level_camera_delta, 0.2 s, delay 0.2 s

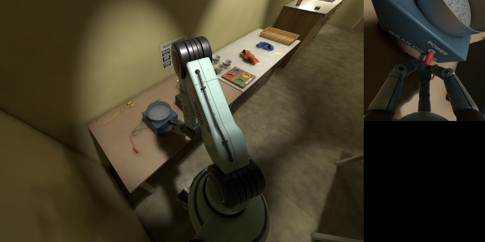R -45 725 472, -42 72 55, 71 -12 69, 9, tips 0 -6 145, -3 11 143, 18 -10 95. Base. Camera 772, 0 82 58, 100 0 0

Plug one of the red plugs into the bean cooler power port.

R499501504502501498502t500519488i497484494m500500501 B500500500
